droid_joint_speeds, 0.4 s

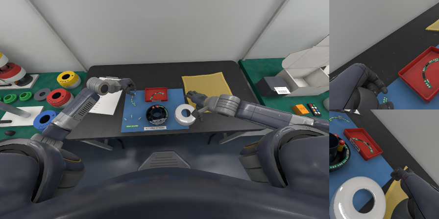R joints 75 74 -116 127 34 -52 50, 381 -177 825, 0 1 -100, 94 34 0, 96, tips 15 -37 106, 21 130 107, 4 130 108, -13 131 104, -30 123 86. L joints 63 52 -88 93 55 -50 18, 533 170 807, 0 -28 -96, -96 25 -8, 8, tips 15 -30 124, 15 -63 125, 6 -44 74, -10 -40 66, -22 -39 60. Torso joints 528. Base. Head -3 62. Camera 97 -3 1370, 47 -2 -88, -5 -100 0

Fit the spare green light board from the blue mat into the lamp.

[0.00, 0.00, 0.00, 0.00, 0.00, 0.00, 0.00, 0.00, 0.000, 0.000, 0.000, 0.000, 0.000, 0.000, 0.000, 0.000, 0.000, 0.000, 0.000, 0.000, 0.000, 0.000, 0.000, 0.19, -0.08, -0.09, -0.04, -0.02, 0.10, -0.05, 0.91, 0.000, 0.000, 0.000, 0.000, 0.000, 0.000, 0.000, 0.000, 0.000, 0.000, 0.000, 0.000, 0.000, 0.000, 0.000, 0.000, 0.000, 0.000, 0.000, 0.00, 0.00]
